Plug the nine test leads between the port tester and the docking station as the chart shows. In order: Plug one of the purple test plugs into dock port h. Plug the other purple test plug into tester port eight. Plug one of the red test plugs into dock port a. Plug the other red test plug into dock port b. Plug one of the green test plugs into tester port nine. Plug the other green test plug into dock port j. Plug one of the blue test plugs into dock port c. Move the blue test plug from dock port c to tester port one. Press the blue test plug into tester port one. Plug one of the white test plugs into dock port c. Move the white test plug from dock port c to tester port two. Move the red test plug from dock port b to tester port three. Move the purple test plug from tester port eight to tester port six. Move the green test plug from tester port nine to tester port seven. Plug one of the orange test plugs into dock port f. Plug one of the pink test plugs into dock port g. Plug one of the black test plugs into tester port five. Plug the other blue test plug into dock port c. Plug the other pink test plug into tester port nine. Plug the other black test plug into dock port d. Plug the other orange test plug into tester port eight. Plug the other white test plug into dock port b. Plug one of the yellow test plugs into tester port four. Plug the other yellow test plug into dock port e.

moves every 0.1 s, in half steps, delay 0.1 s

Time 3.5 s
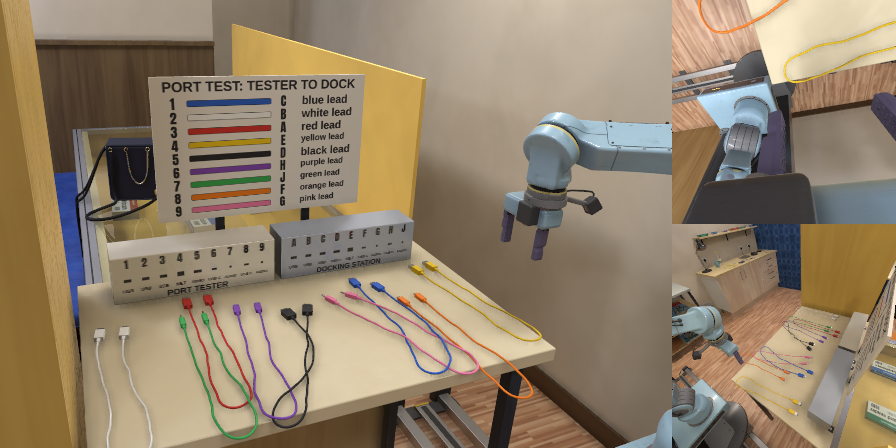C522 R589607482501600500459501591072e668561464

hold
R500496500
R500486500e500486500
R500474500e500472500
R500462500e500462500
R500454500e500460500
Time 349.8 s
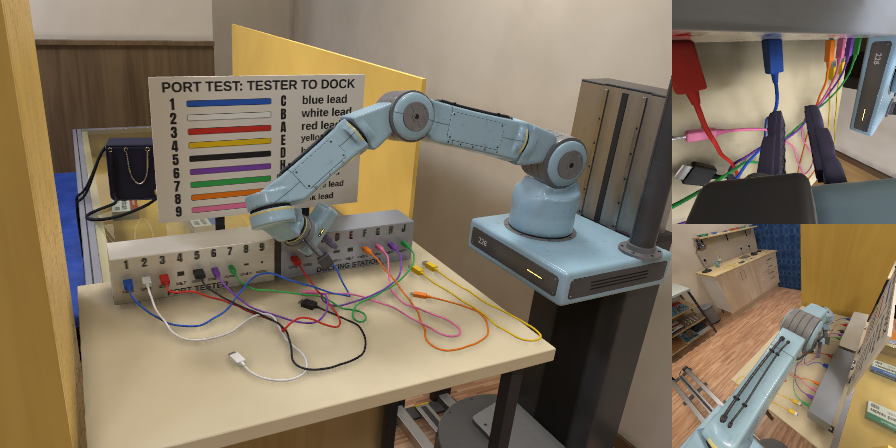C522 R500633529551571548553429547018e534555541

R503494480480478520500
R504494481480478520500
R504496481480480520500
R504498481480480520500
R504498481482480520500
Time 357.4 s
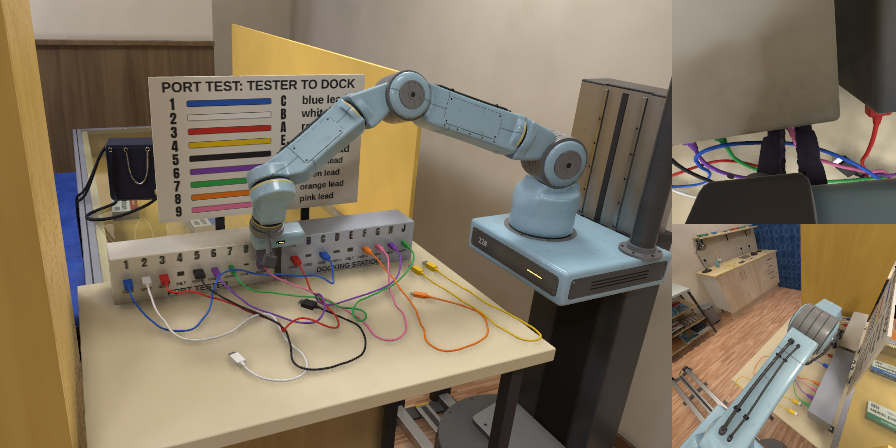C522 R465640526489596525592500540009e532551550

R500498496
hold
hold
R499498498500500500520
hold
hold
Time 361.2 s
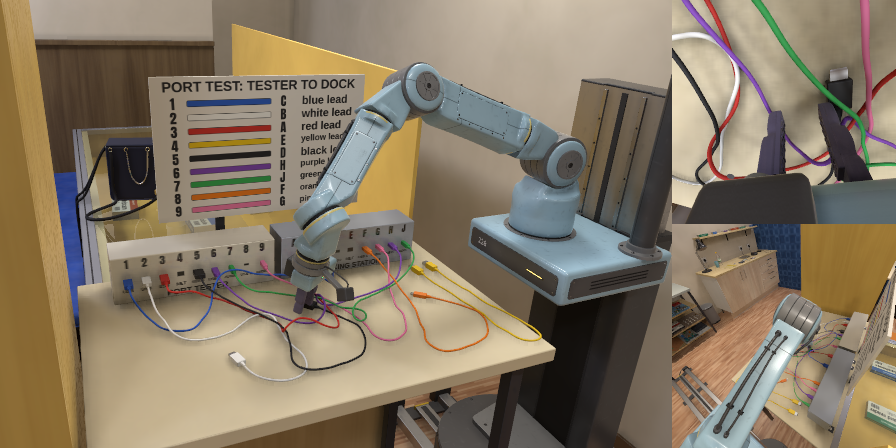C522 R487648497483598509546500589029e537547542

R513498540e502476527
R514502537e502480523
R509506522e501490513
R503510507e498502505
R500514500
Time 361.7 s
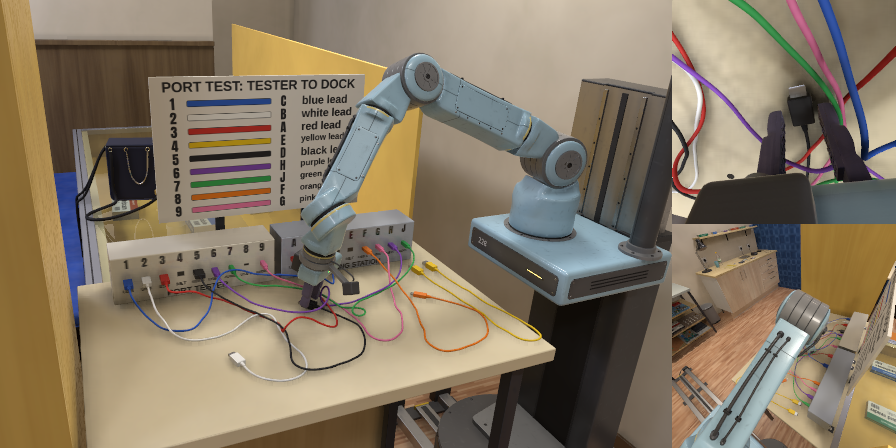C522 R489649504482598509546500589029e537543546

R500514500
R500508500
R502504499
hold
R500502500
R500502500
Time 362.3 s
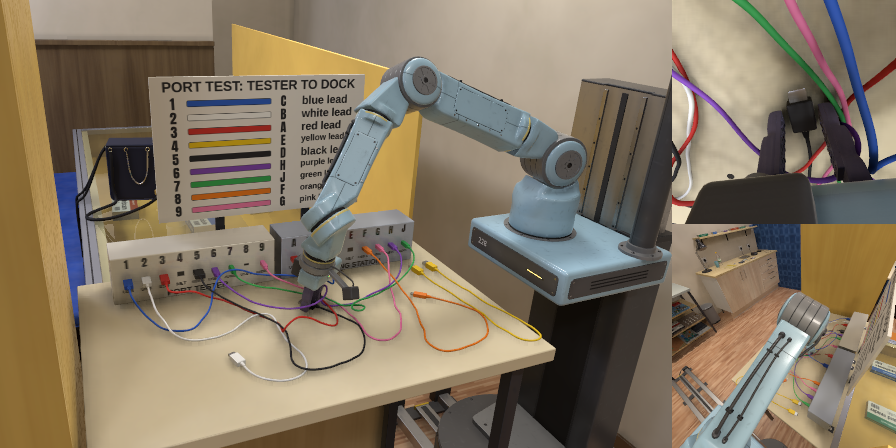C522 R489651504482598509546500589029e536545546

hold
R500502500501502502471
hold
hold
hold
R499502496
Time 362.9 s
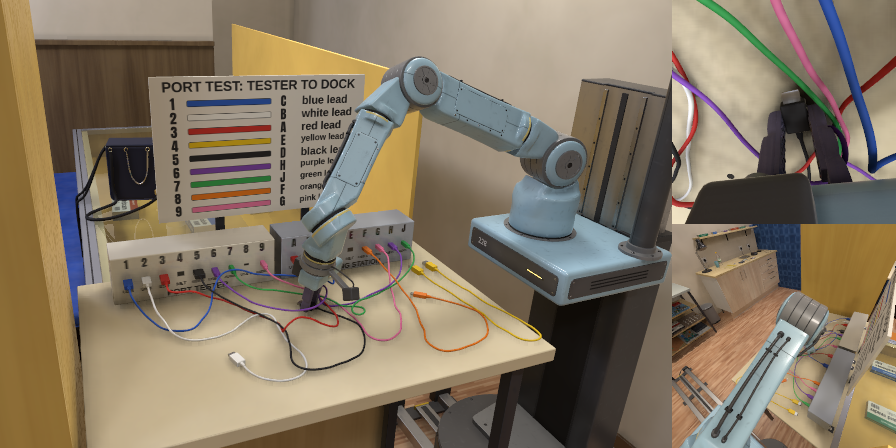C522 R489651504482598510547500588020e536544545

R493498477
R489490459
R489466466500502500500
R494444485498506501500
R502436516498514501500
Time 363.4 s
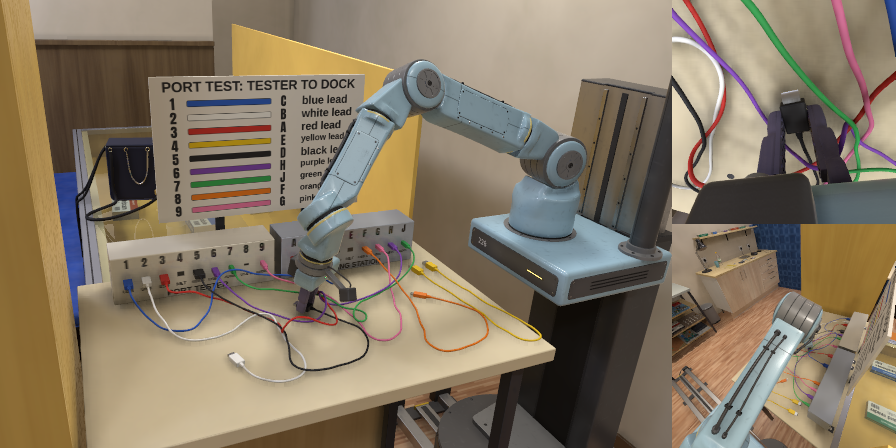C522 R488644498482598510549501587020e538543542

R512440543499524498500
R523452562499530498500e519444540
R534462566500534500500e520446542
R541476564500536500500
R546488560500536500500
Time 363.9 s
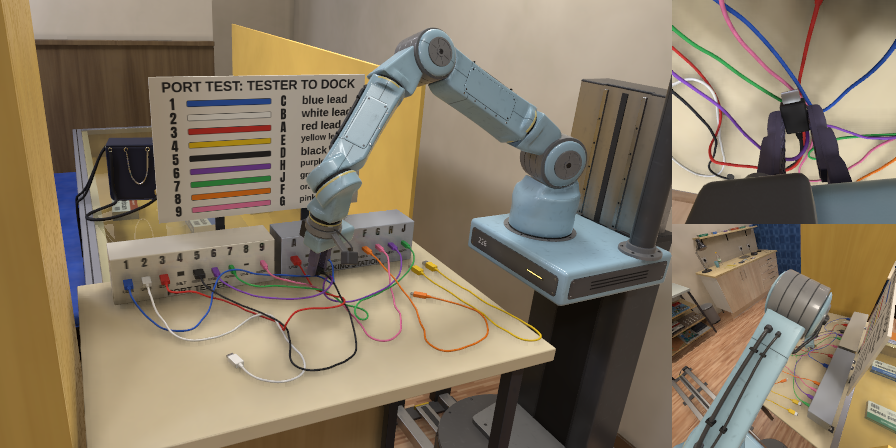C522 R495632513485598514571501570020e544528552

R551496560500534500500
R554502563501534497500
R549512563499532498500
R540524566500530500500
R516532560500520500500
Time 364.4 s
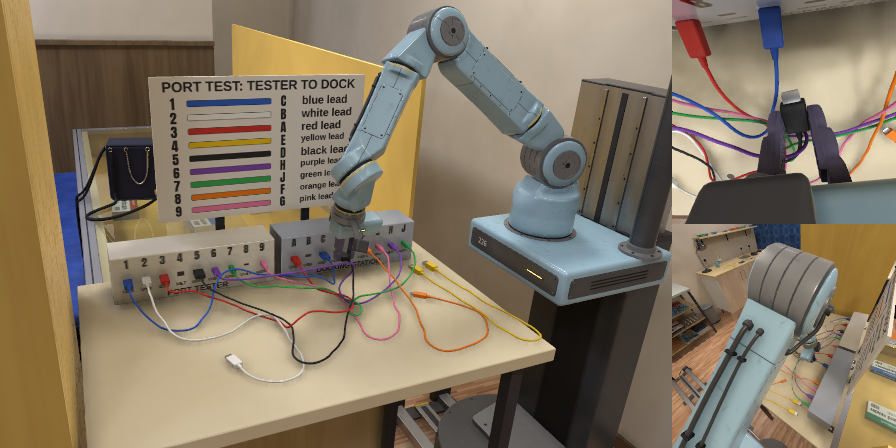C522 R507634530490598518589501545020e549520557

R493534554499510498500
R485526544501504497500e481518524
R489514532e488510519
R493504515e495504510
Re500500504
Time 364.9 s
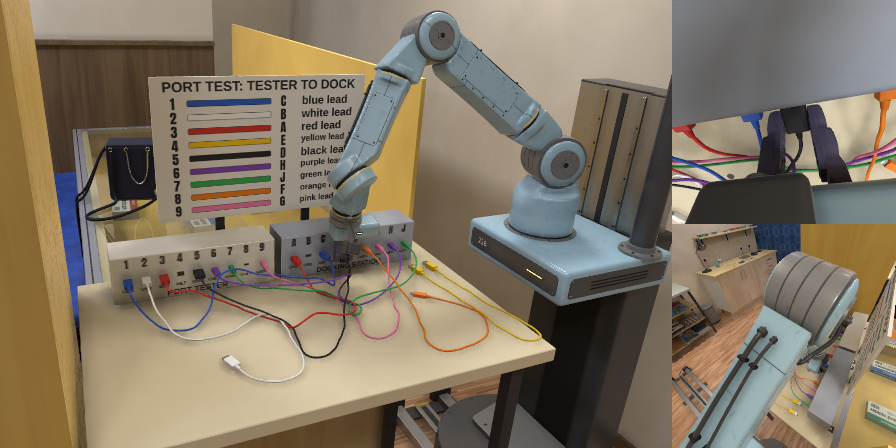C522 R505640540492598518591500540020e546523562

hold
hold
hold
hold
hold
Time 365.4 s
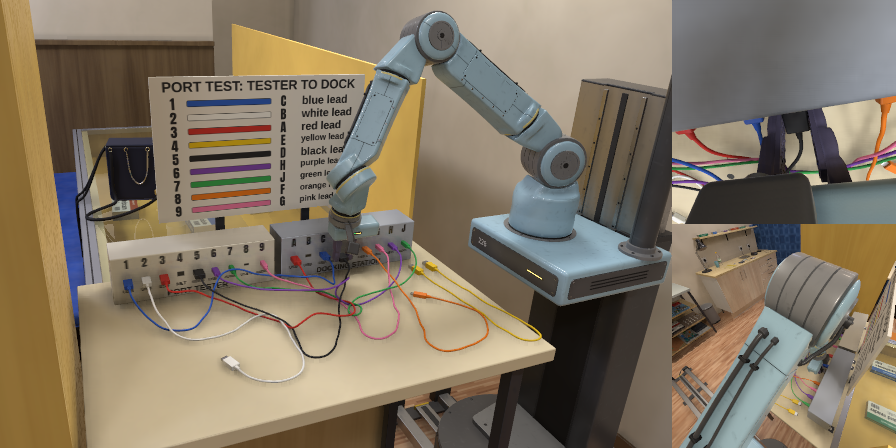C522 R505640540492598518591500540020e546523562

hold
R498498505
R497498510
R496498512
R495498510
R493500511
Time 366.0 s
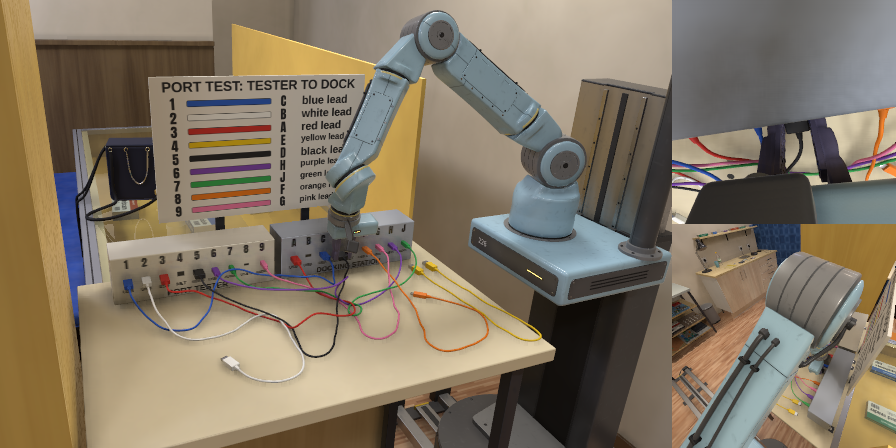C522 R504639542492598518591500540020e546523563

R493500515
R492500518501500502500
R493500520
R494500517
R495500510
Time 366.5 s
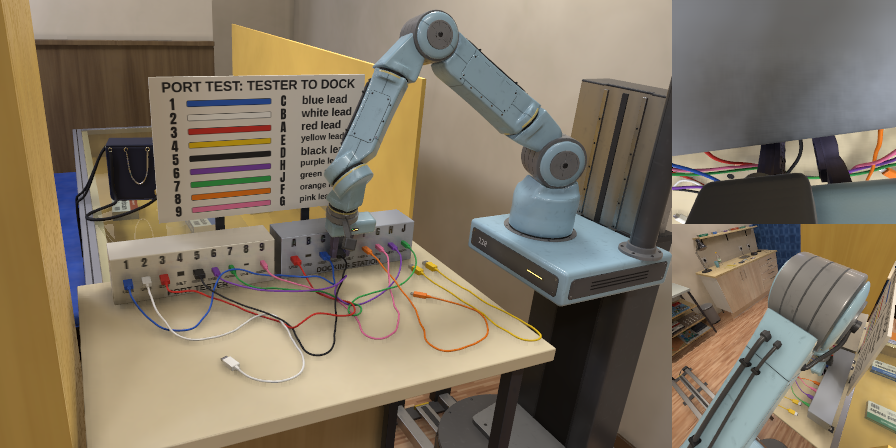C522 R503639544492598517591501540020e545523565

R498500505
R501500497
hold
hold
hold
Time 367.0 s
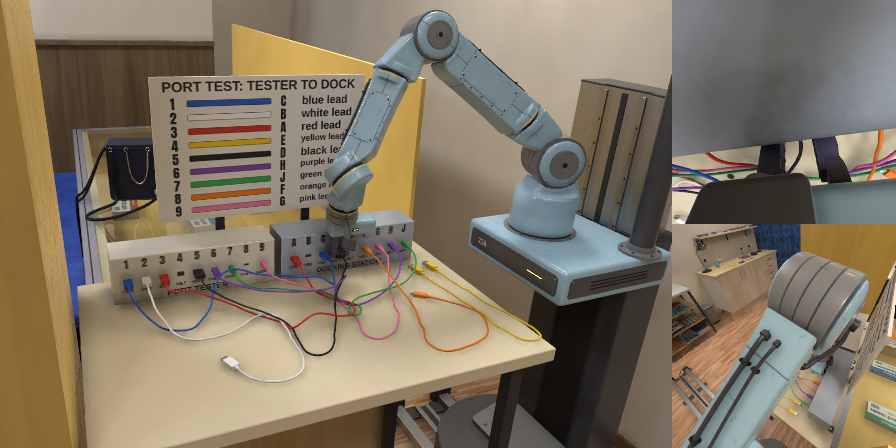C522 R503639544491598518592501540020e546523564

hold
R501500497
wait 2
R503500497500500500514
R503500497500500500506
hold
R502500499
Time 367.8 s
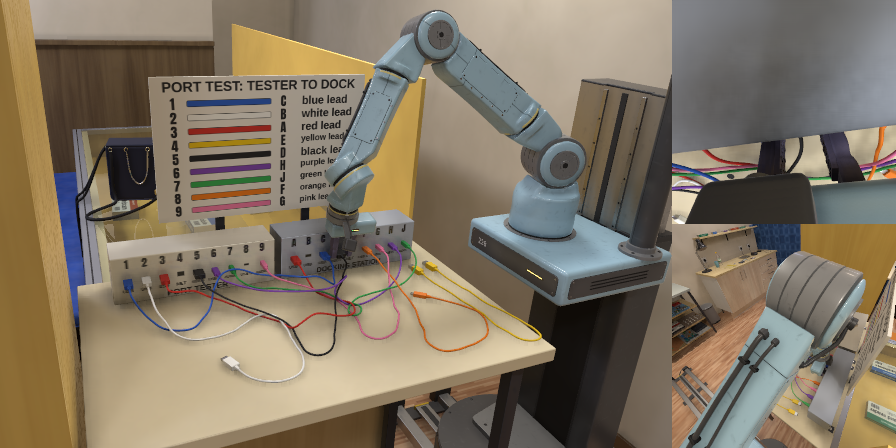C522 R503639544491598519591501541026e546522563

R500498500
R499498498
R502486493
R509468484
R531460473504500500500
R557468465510500505500e539464462
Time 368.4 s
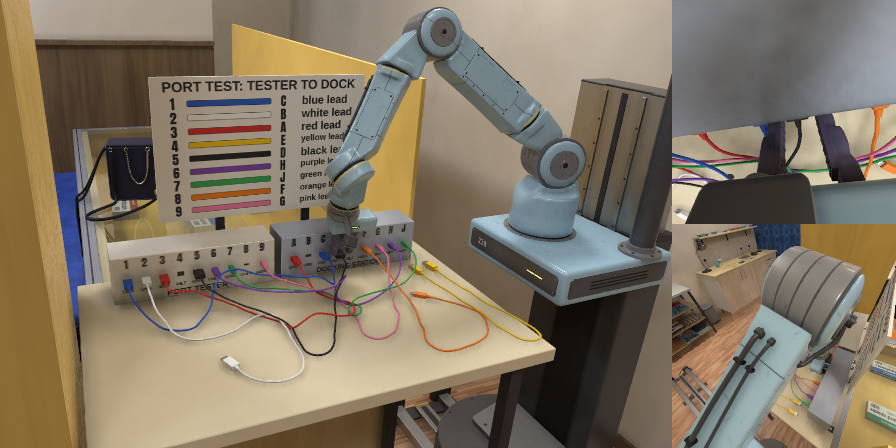C522 R505635541491598519591501540026e549518561

R569478463513500506500
R561486470510500505500
R540492483
hold
hold
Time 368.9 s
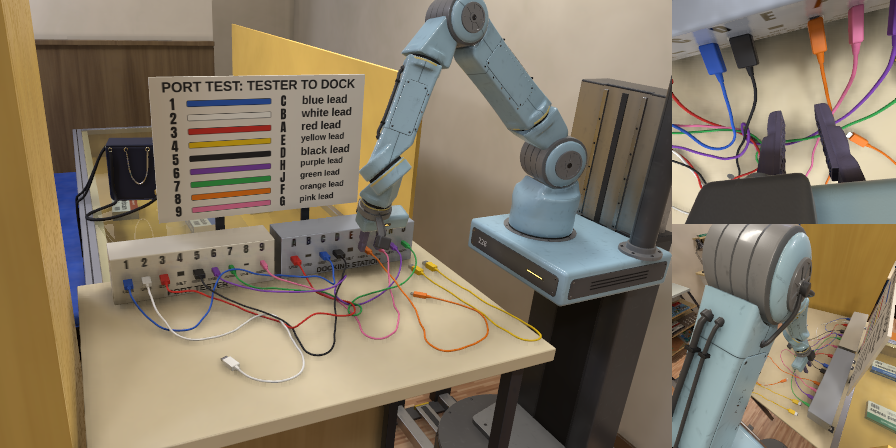C522 R520630534487596527591501541026e557512553

R500500500
hold
R501502515500498500493
R502510540497496499500
R506514560495494498500
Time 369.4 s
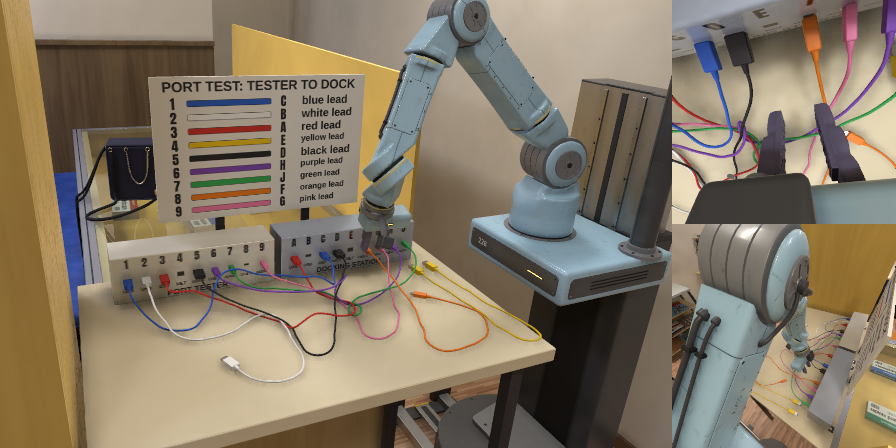C522 R520630536487596526591501542022e557512555

R507514564494492496500
R505518552494492496500
R500526534497494497500
R499526515
R498522505
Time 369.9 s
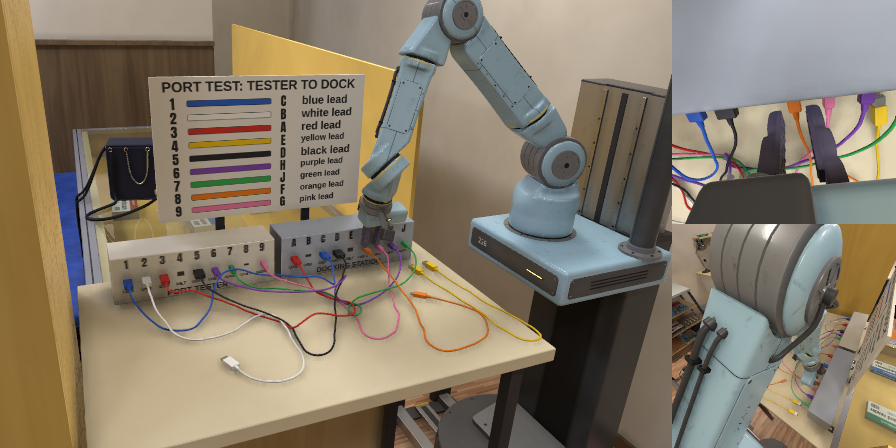C522 R520636549489597521588500547019e554513561

R499516503
R499512503
R501508502
R503504503
hold
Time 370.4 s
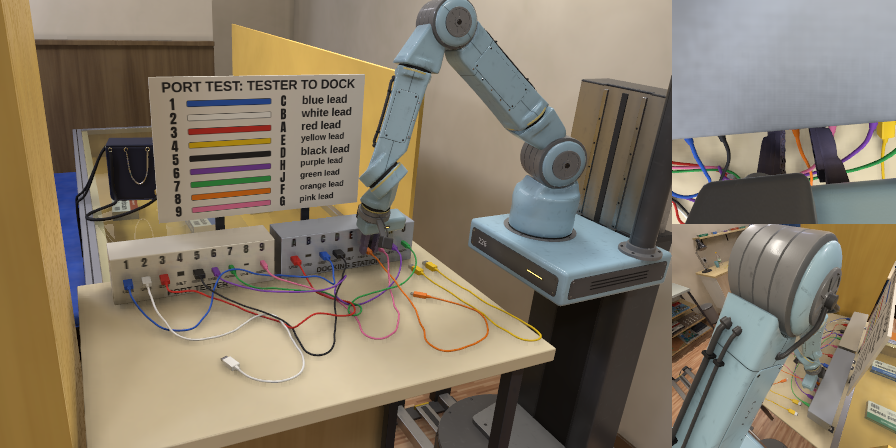C522 R520639550489597521588500547019e553515560

hold
hold
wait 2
R501500502
hold
hold
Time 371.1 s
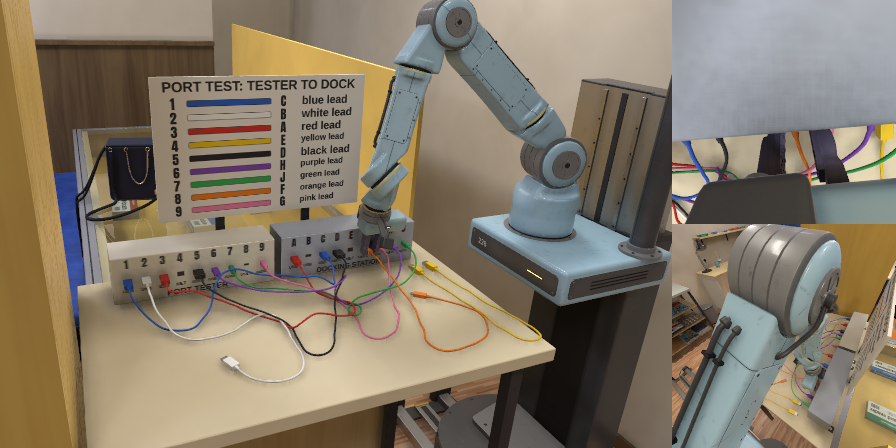C522 R521639551489597521588500547019e553515560

hold
R498500501500500500481
hold
R500500500
hold
hold
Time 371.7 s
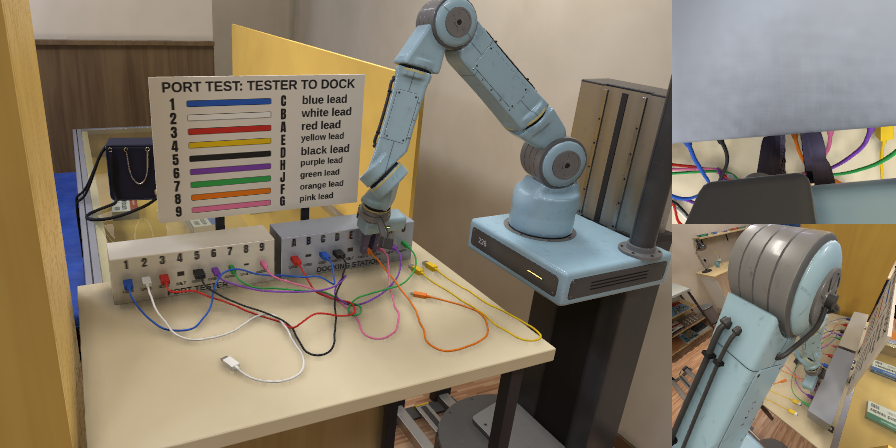C522 R520639551489597521588500547012e553515560

hold
R500500500497504499500
R500498500494512496500
R499498503492514497500
R498500507e494502519
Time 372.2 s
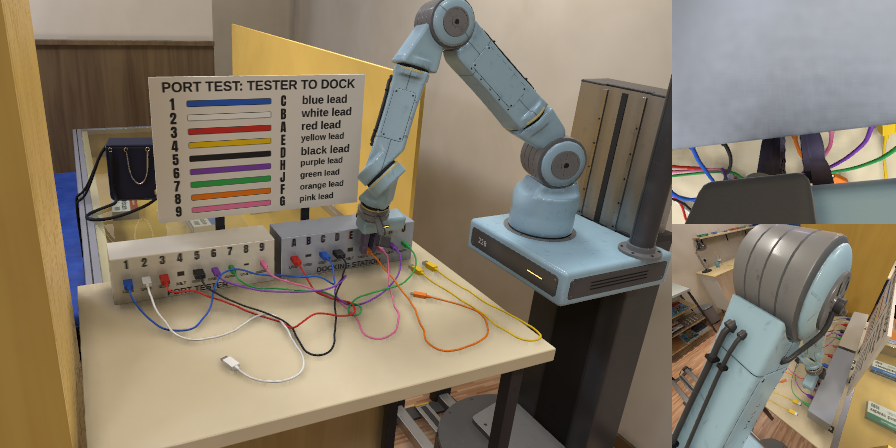C522 R520639551492598518591500541012e552515563

R496500512e496502512
R495500515e498502507
R495500515e498502505
Re499500503
R497500510
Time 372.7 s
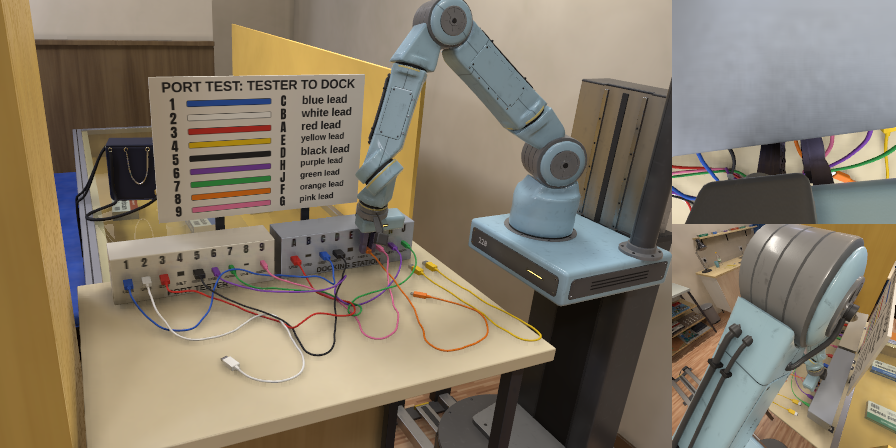C522 R520639551492598517591500541012e552515565

R501500502
R502500499
R502500499
R502500499
hold
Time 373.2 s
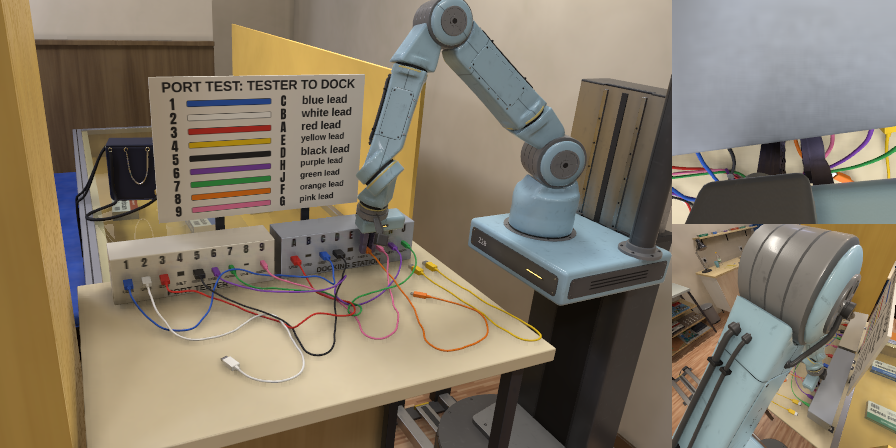C522 R520639551492598518591500540012e552515564

hold
R502500499500500500515
R502500499500500500509
hold
hold
hold
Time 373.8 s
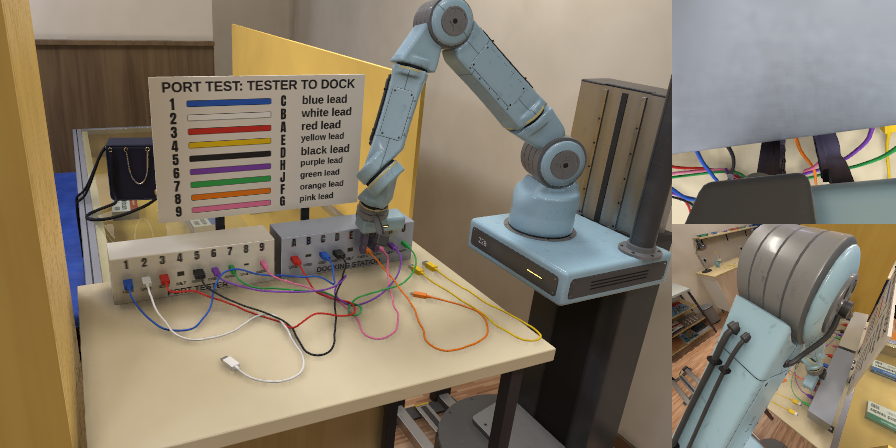C522 R520639551492598518591500541021e552515563

R499498498
R502486493
R507468485500498500500
R525464469500488500500
R546474453500474500500e531474480
R558486444500466500500e531480469
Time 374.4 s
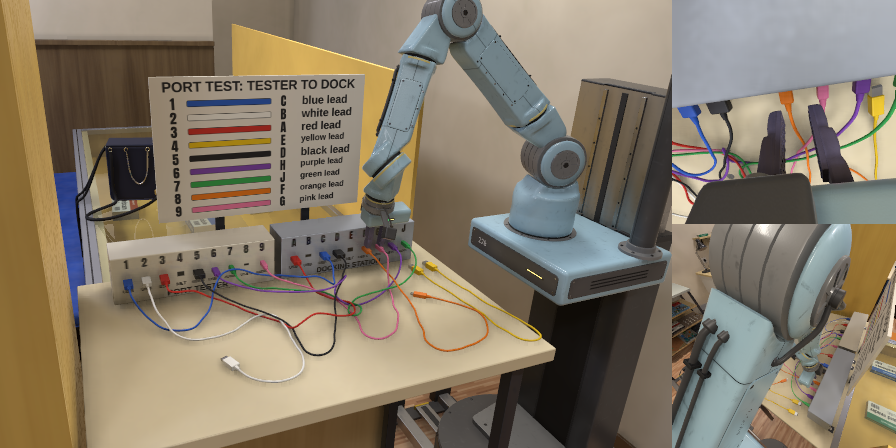C522 R525633544490598517587500549021e557510562

R559494446502464499500e529484463
R556498449502464499500
R552500450500464500500
R551504453500462500500
R551506453500462500500
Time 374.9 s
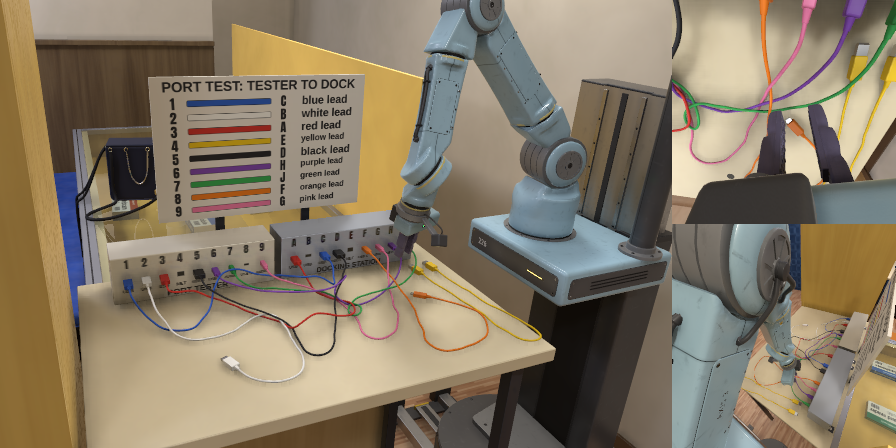C522 R541632531484598514565500576021e565507551

R552504450499464498500
R555504447499464498500
R552506450500468500500
R546506457500476500500e513502467
R530504472500486500500
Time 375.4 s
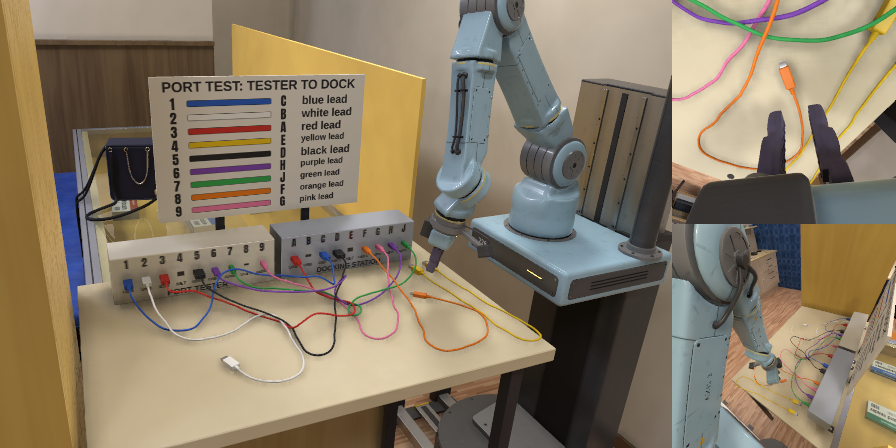C522 R555634518481598508539500592021e571506540

R513502489
hold
R500500500
hold
R491514504500496500500
R473536514500492500500
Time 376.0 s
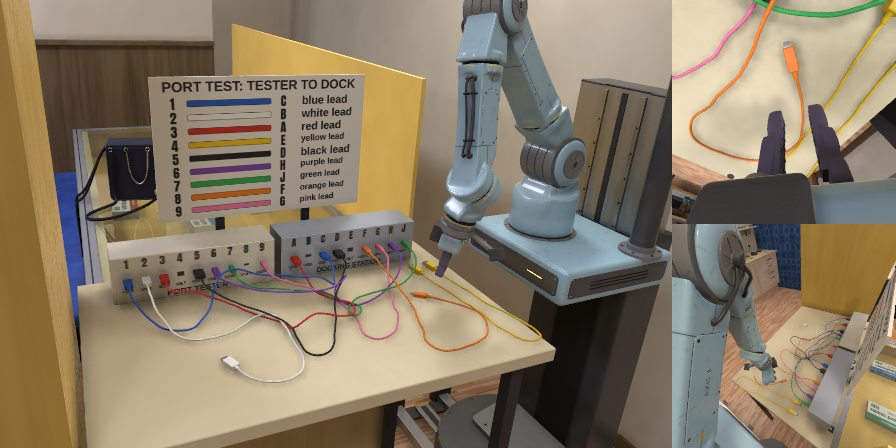C522 R556634516481598507536500593021e570507538

R465554520500490500500
R467560519499490498500
R476554511498492501500
R485544506
R496526501500500500500
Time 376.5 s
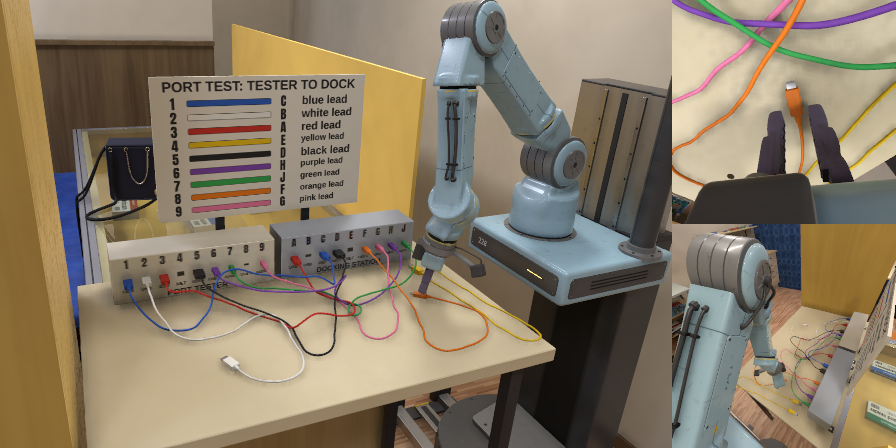C522 R549648520481598505528501596021e558519536

hold
R500502500
hold
hold
R500502500500500500479
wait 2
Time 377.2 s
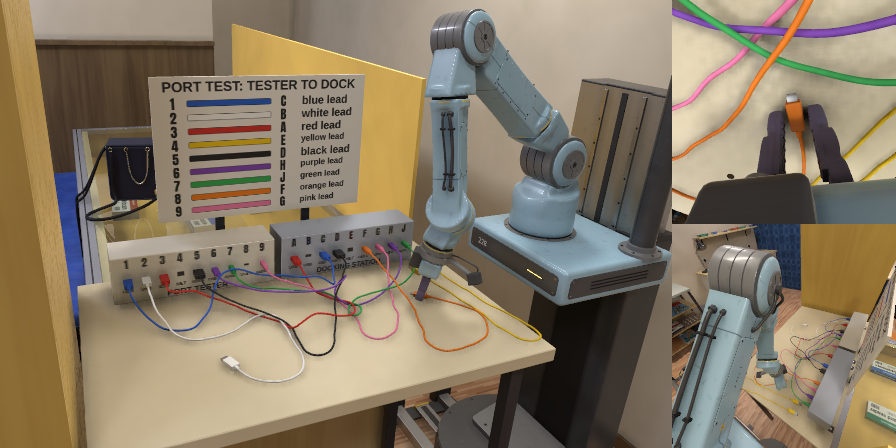C522 R549650520481598506529500596020e557520535

hold
hold
hold
R497488499
R497464497
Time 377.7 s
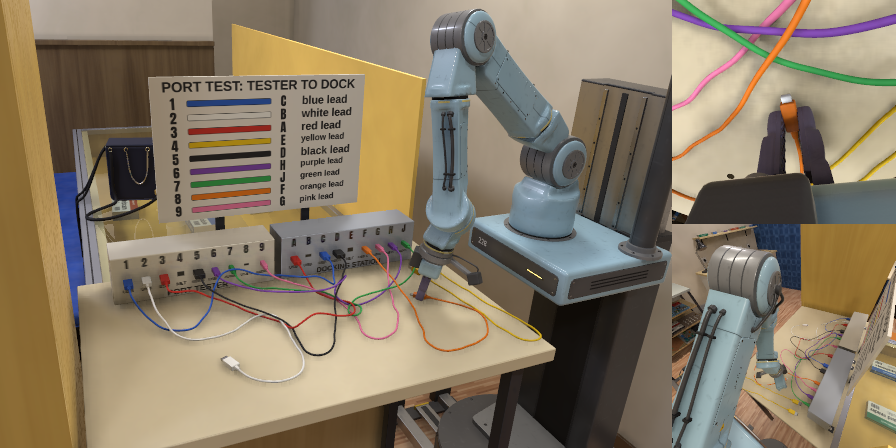C522 R549650520481598506529500596012e558519536

R495442498500502500500e543450518
R493432498500508500500e535448542
R487432499500512500500e524454557
R467438491500516500500e509470557
R443450479500518500500
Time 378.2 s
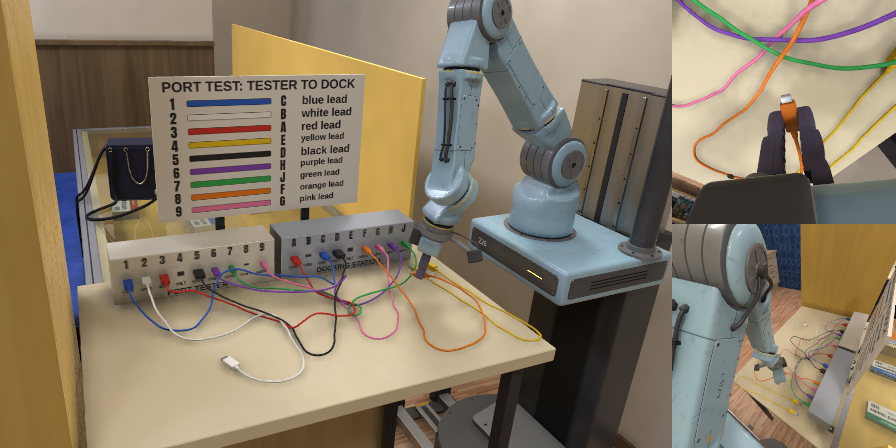C522 R546634520481598507535500594012e566507547

R424470469499520498500
R409482464500524500500
R401490465500528500500
R402492467498528501500
R400494474498528501500e456544497
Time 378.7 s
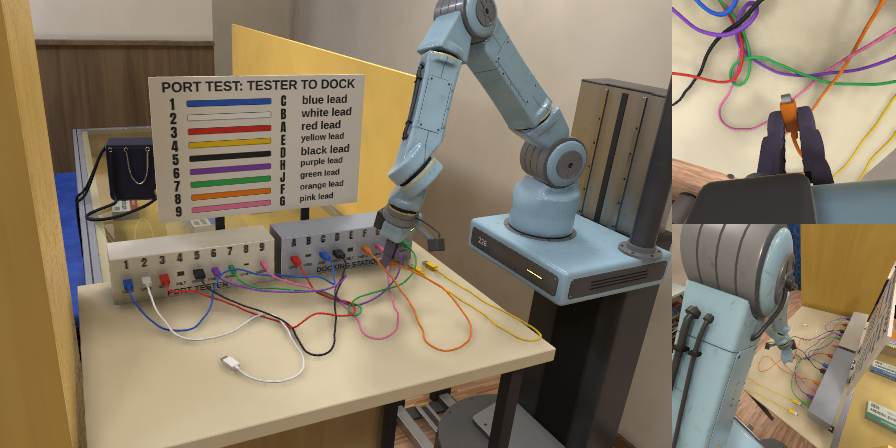C522 R523627511484598511555500583012e557514549

R398496479501530502500e454550496
R398500490501530502500
R396504497501530502500
R398508507500528500500
R398510513498526501500
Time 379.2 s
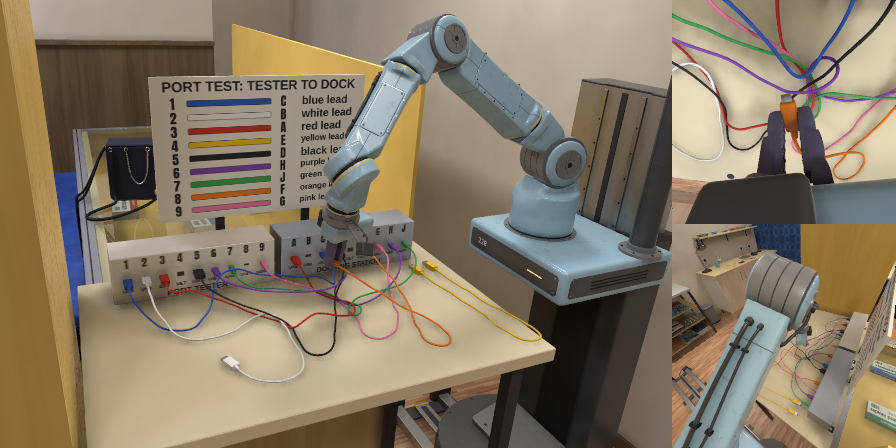C522 R495627507487598515576500565012e544529547

R396512520499526503500
R400512523501526502500
R406516523501522502500
R413522524501518502500
R432532530500512500500
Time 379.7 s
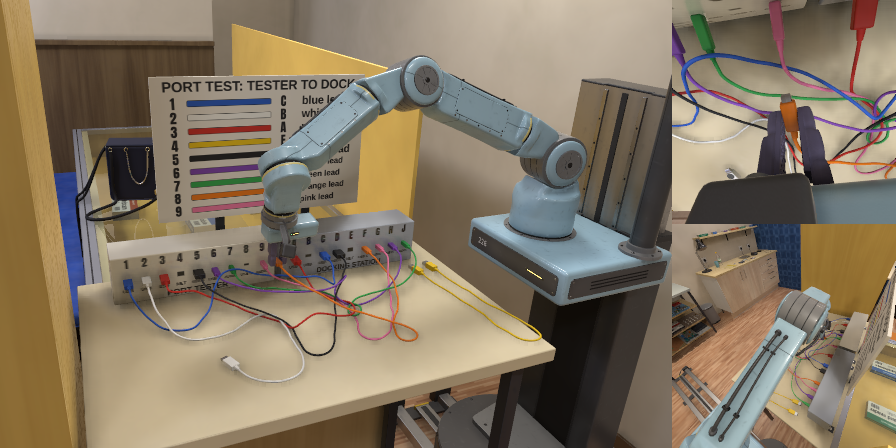C522 R468631512491598518589500545012e534550544

R453542535500508500500
R472536534499504503500
R483522528
R490508519
R497502508
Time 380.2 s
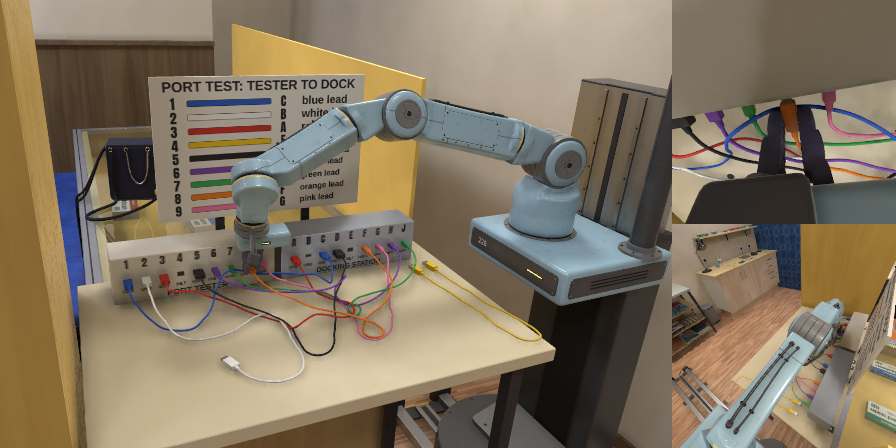C522 R458639520492598518591500540012e530560547

hold
hold
hold
R497502503
R496504506
R495504508e495508510
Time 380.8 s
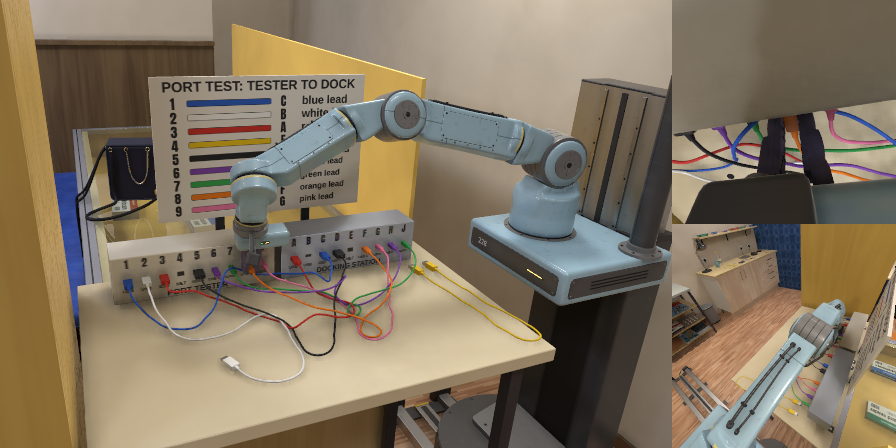C522 R458639521492598518591501541012e530561547

R495502510
R496500512
R494500513
R493500515
R492500518
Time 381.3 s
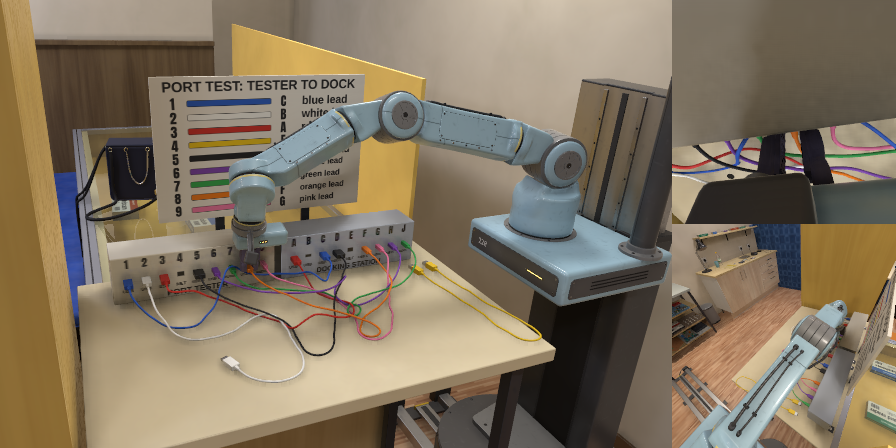C522 R457639522492598517591500541012e529561549

R492500518
R494500513
R497502503
R501502497
R501500497
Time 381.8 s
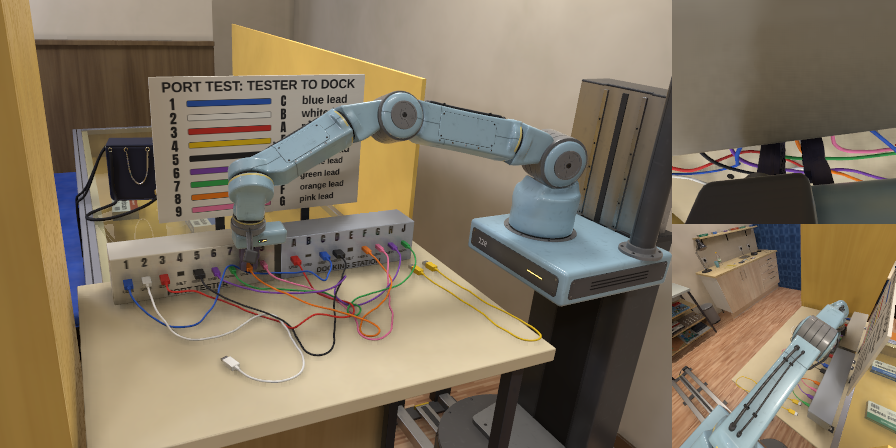C522 R457639523492598517591500540012e529561549

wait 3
R501500497
hold
R502500495
hold
hold
R502500495499500498514
R502500495499500498510
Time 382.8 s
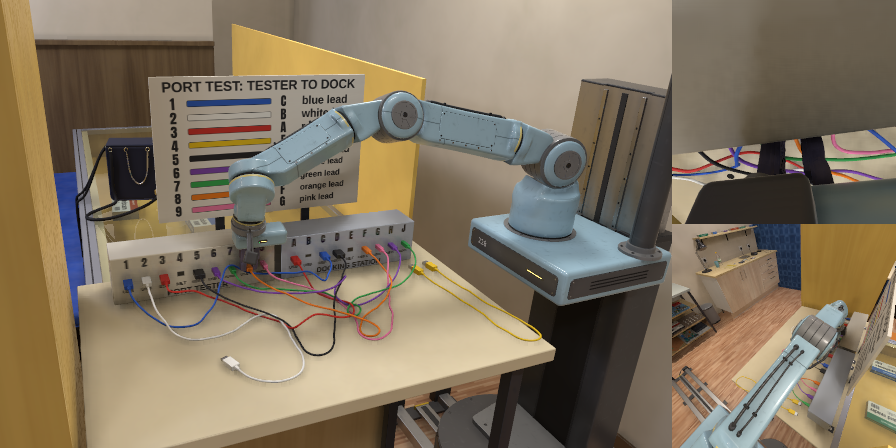C522 R457640523491598518591501541012e530561549

hold
hold
R498500501
R497498499
R500488494
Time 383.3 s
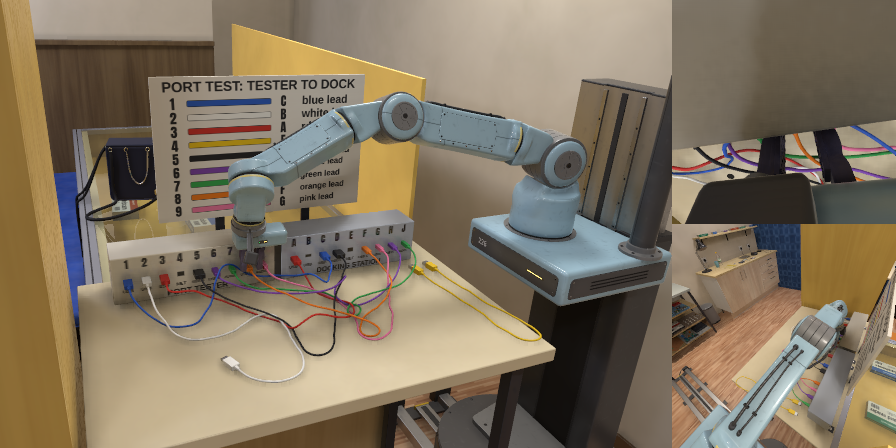C522 R457640523492598518591500541022e529562548

R503470484499500503500
R509462462496500506500
R517470432491500510500
R518482407488498513500
R519486397486496518500
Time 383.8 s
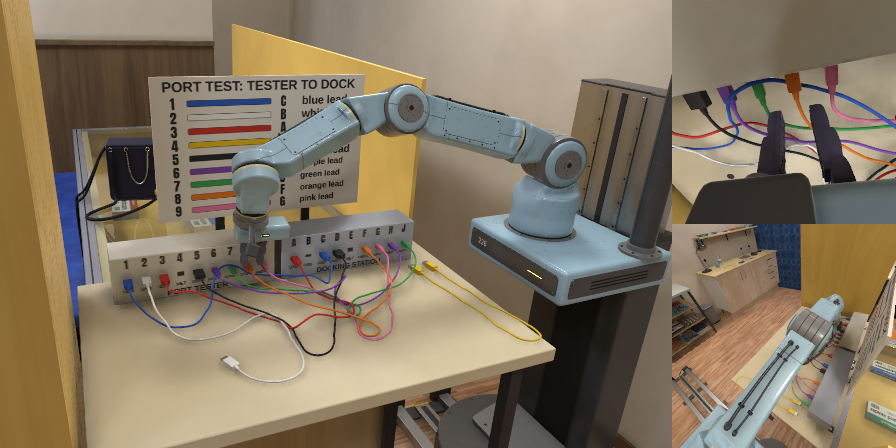C522 R459633512487598513591507540022e533555543

R520490396483496522500e518474474
R521494398481498522500
R522496395479498523500
R524500395479496523500
R524502399479496523500
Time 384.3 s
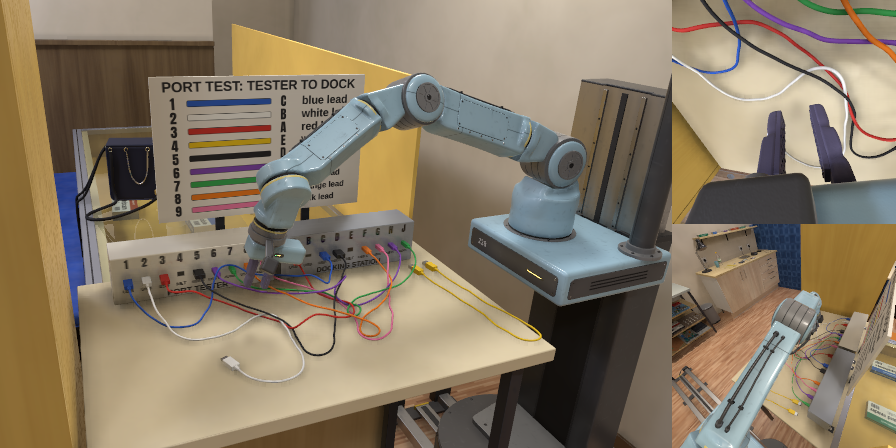C522 R465631483467594496586532539022e539550534

R522504400481496522500
R523504402482496520500e522506451
R522506410485498516500e523512453
R517506425488498513500e522516455
R512504442493498509500e518516463
